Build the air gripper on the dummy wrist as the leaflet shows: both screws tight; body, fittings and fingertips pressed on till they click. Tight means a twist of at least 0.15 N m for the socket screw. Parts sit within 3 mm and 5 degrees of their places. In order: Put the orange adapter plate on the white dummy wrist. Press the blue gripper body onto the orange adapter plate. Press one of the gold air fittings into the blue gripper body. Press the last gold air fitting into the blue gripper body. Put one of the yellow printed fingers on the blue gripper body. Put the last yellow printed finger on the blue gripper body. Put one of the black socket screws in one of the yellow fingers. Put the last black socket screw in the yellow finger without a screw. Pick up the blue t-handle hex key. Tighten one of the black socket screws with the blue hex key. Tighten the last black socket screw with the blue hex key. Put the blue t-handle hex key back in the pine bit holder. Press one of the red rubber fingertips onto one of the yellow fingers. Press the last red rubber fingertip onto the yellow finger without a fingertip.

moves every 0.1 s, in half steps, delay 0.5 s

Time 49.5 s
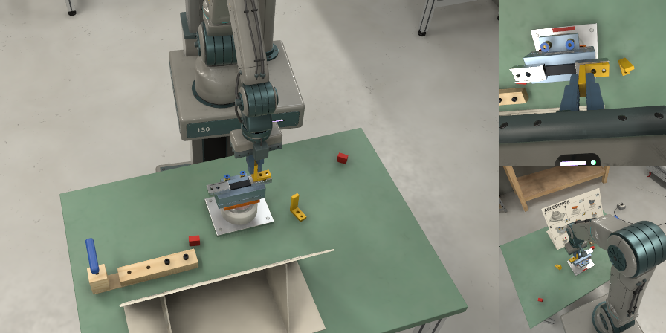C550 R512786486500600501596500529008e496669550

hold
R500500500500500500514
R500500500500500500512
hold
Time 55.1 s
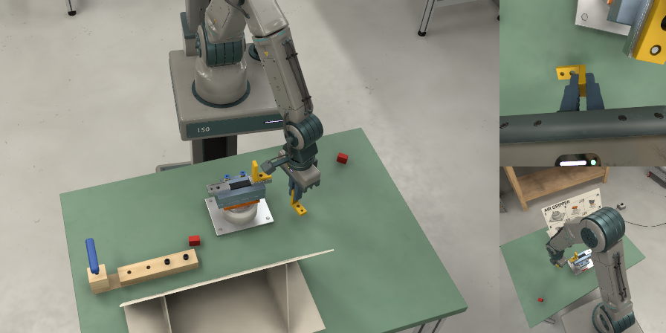C550 R537803485501600498457502590008e504678530

R421454453500580500500
R413460470500580500500
R412460490500580500500
R413464517500578500500
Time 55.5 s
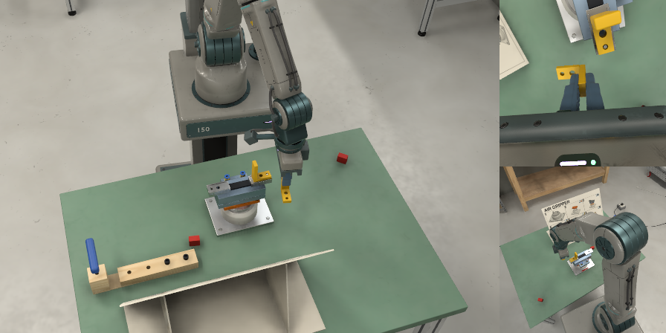C550 R528787479501600499504501600008e499672542

R418472533502576500500
R429494536502570500500
R448514528502562500500
R467534518500550500500
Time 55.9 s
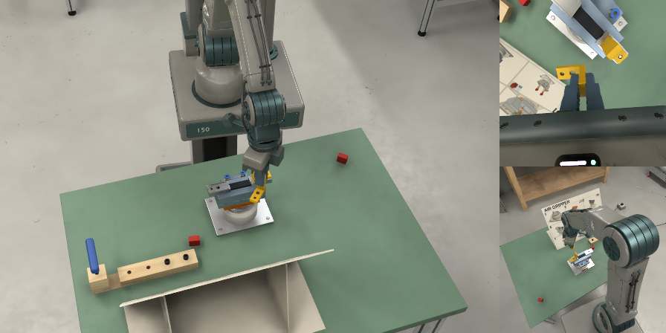C550 R509777473501600498562501579008e495670546

R483540508500540500500
R493530504500522500500
hold
hold
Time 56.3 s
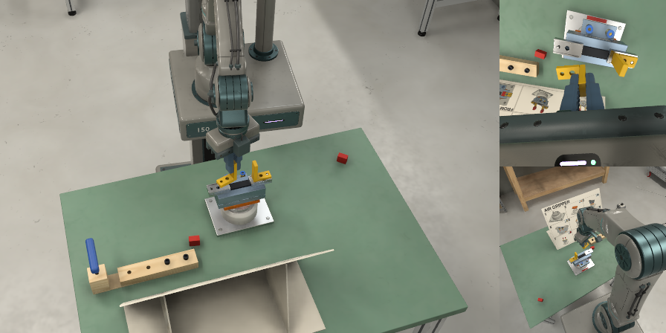C550 R497776479500600499589500546008e492668553

R500498500500500500500
hold
hold
hold
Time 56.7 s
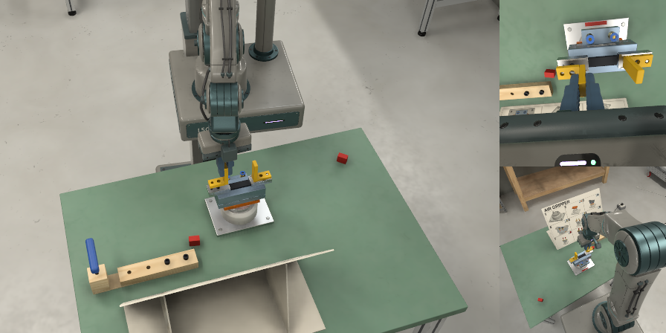C550 R495782481500600498596500529008e492669551

R500502500
R498506501
R498510501
R498510501
R500510500
R500510500
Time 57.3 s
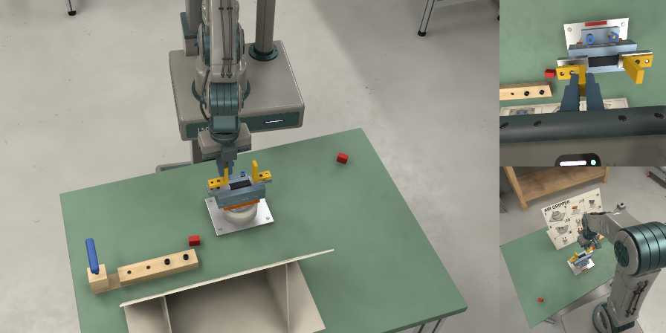C550 R495782481500600498596500529008e492669551

R500510500
R500510500
R500510498500500500500
R500510498
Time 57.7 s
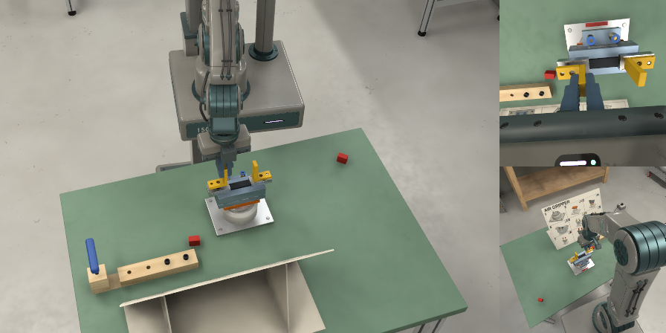C550 R494784481500600498596500529008e492669550

R500508498
hold
R500500500
hold
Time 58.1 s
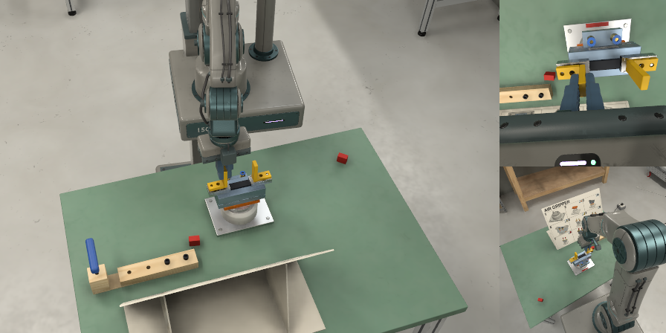C550 R494786481500600499596500529008e492670549

hold
hold
hold
hold
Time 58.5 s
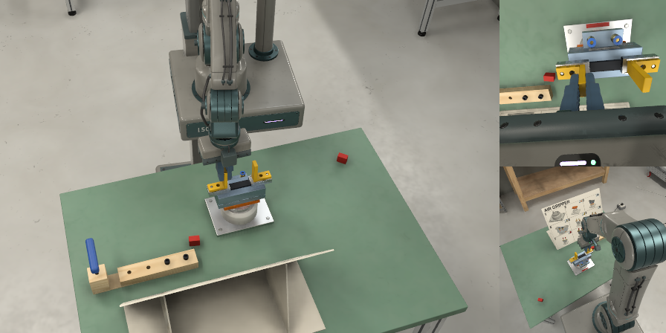C550 R494786481500600499596501529008e493670548

R500500500500500500514
R500500498500500500512
hold
R500500500
R500490502
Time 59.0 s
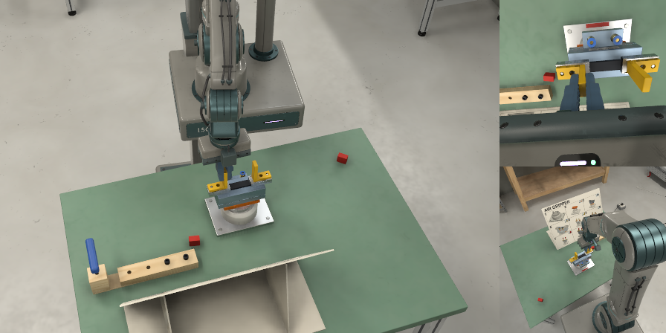C550 R494786481500600499596501529008e493670548

R500470502
R500454500
R500448500
R487454486500492500500
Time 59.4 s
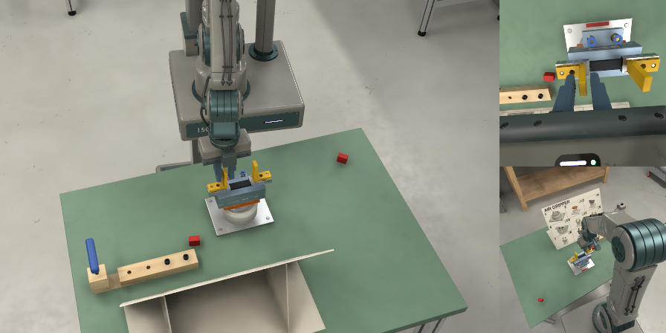C550 R494786481500600499596501529020e493670548

R466466463502476500500
R442486434502460500500
R424510415500450500500
R419536412500450500500
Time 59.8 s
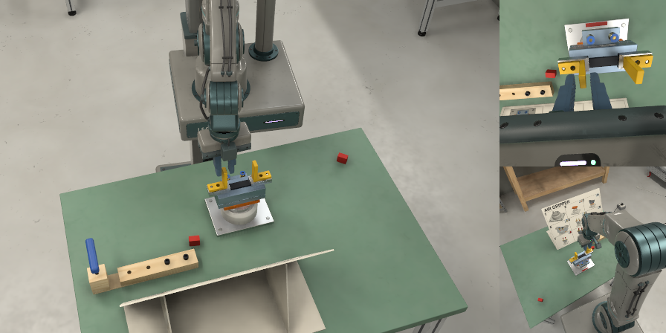C550 R494779481500600498596501529020e492668553

R422562416500454500500
R431582423500458500508
R437596429498460500500
R442600434498462501500
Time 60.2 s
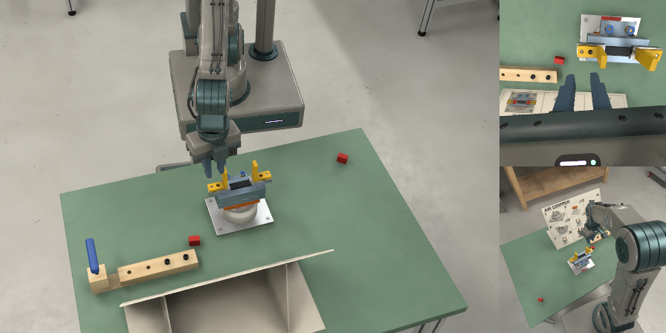C550 R485775470500600499586501551020e490671546

R447602439498464501500
R457592450498470501500
R470572464498478500500
R481544479498486500500
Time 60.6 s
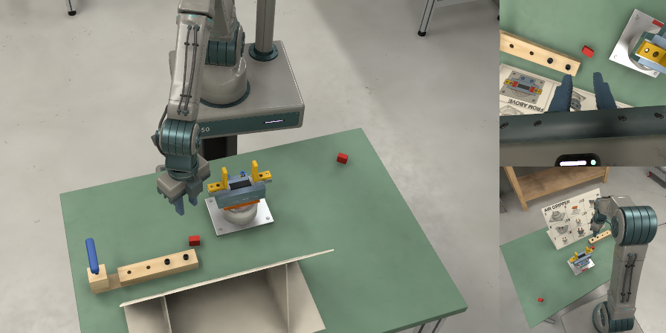C550 R468792452500600500564500577028e483680525

R492520490
hold
hold
hold
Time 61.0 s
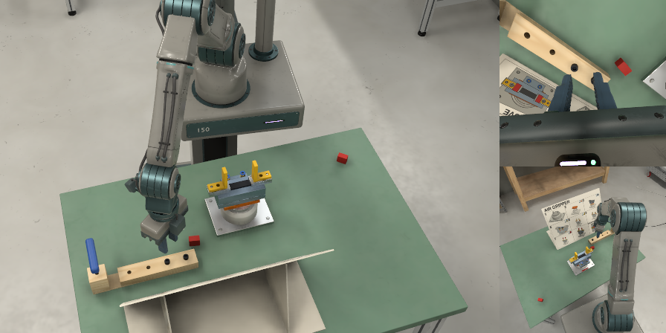C550 R461808444500600500550500587028e475693511

R502522500
R502542499
R502546499
R500528498500500502500
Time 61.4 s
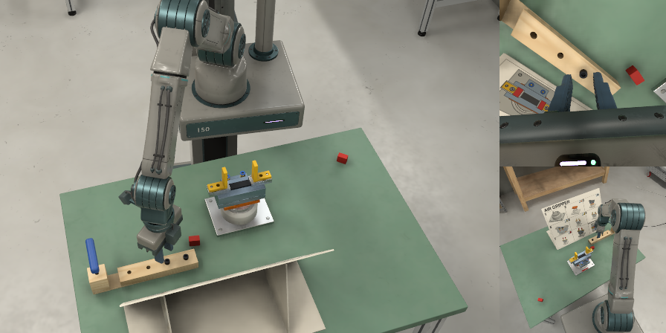C550 R460810443500600499547501588028e474695509

hold
R500502500
hold
hold
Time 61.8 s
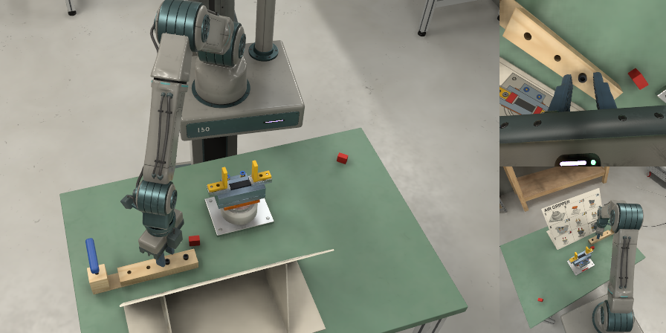C550 R460817442500600500547500588028e473698506

R500500500
R500500500500500500472
hold
hold
hold
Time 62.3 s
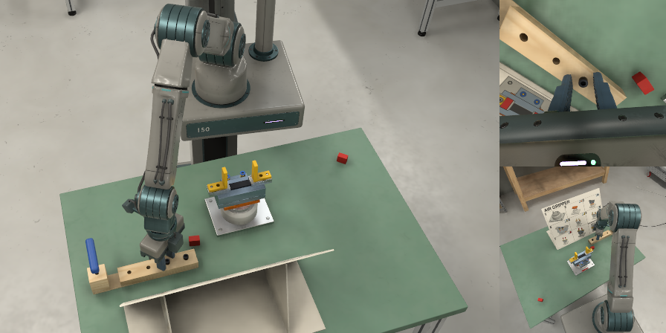C550 R460818442499600499547501588028e474699506

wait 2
R500480500
R500444500
R511416513500492500500
R530408538500476500500
R547410561500462500500
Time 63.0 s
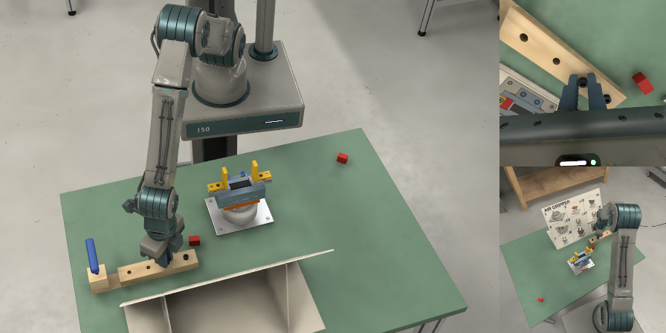C550 R460818442499600499547501588012e474699506

R556410572500454500500
R562414580500452500500
R565422584502452500500
R568442589502450500500
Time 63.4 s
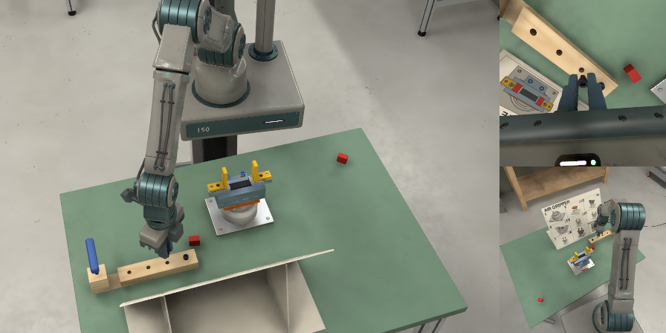C550 R462805445499600499541501591012e475690514

R574470593502444500500
R565498584502448499500
R551514567502458499500
R531516541500474498500
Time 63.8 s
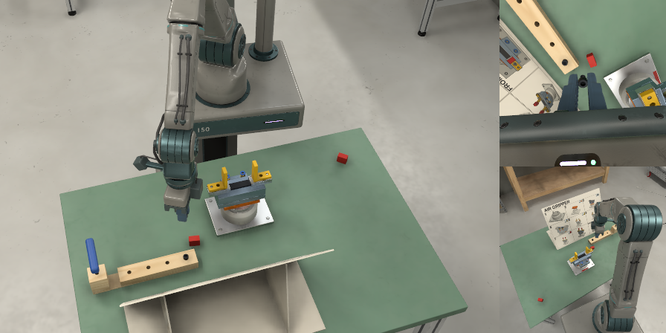C550 R474787460499600498510502599012e481676533

R514510518500486500500
hold
hold
hold
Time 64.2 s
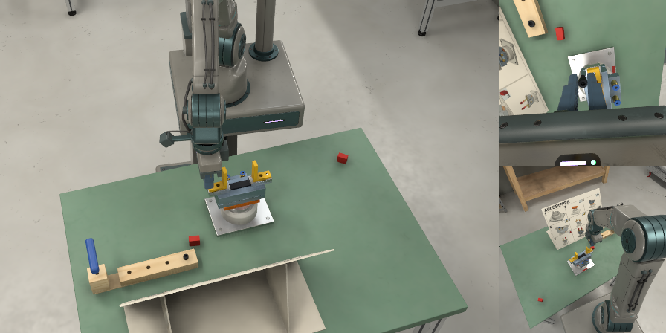C550 R488785478500600499474501597012e485670546

R500500500
R502502500
R505506503
R505508503
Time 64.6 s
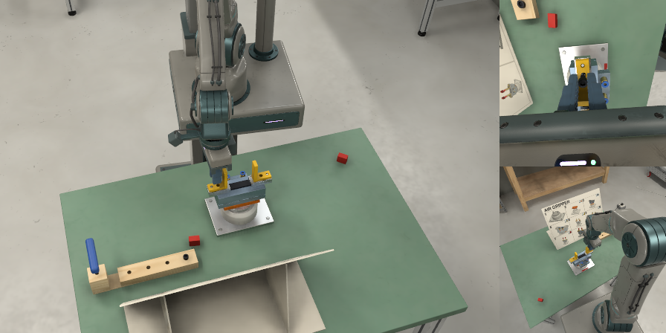C550 R489786479500600499471501596012e486670547

R504510501
R500510500
R500510500
R500510500
R500510500
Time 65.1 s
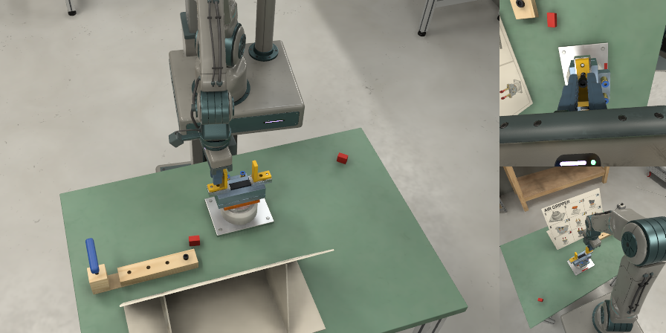C550 R490787479500600499471501596012e486670547

R500510500
R500510500
R500510500
hold
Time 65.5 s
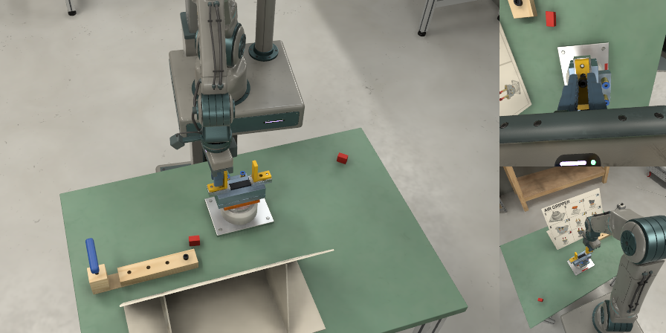C550 R490789479500600499471501596012e486671545

R500500500500500500500
hold
hold
hold
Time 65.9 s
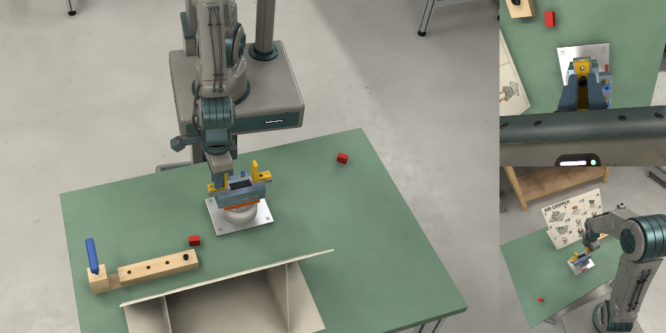C550 R490791480499600499471501596012e486671544

hold
hold
R500500500500500500515
R500500500500500500512
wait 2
R500498500
R500484500
